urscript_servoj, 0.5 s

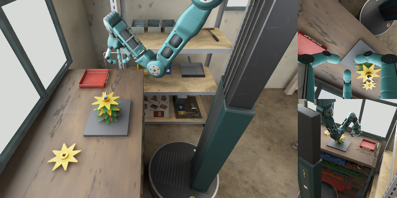R joints 9 21 115 -35 -109 -141, 464 -124 1052, 0 0 -100, -37 93 0, 38, tips 0 -27 136, 24 14 137, -23 13 136. Torso joints 791. Base. Camera 118 628 1518, 17 -72 -67, -97 -23 0
servoj([0.1604, 0.3644, 2.0074, -0.6193, -1.8941, -2.4621])
rq_move(190)
set_thumb([0.000, -0.027, 0.136])
set_index([0.024, 0.014, 0.137])
set_middle([-0.023, 0.013, 0.136])
set_torso([0.791])
set_base([0.000, 0.000, 0.0000])

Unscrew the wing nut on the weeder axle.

servoj([-0.0358, 0.3394, 2.0502, -0.6537, -1.9306, -2.4395])
rq_move(184)
set_thumb([0.000, -0.029, 0.136])
set_index([0.025, 0.015, 0.137])
set_middle([-0.025, 0.014, 0.136])
set_base([0.000, 0.000, 0.0006])
